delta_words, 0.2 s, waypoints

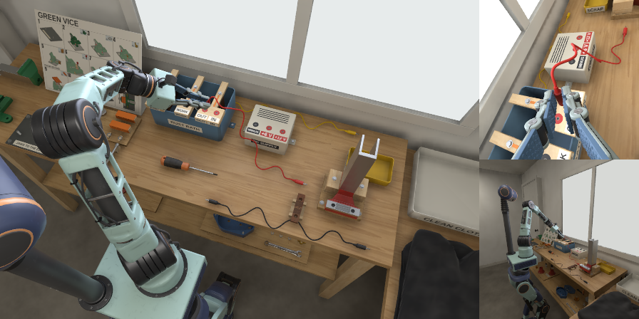R -126 884 706, 73 65 21, 17 13 -98, 12. Base. Camera 1091, -1 87 49, 100 1 0

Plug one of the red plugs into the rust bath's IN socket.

R right 14 up 4 away 9 tipnear 1 ccw 3 tipright 11 close 12 B500500500
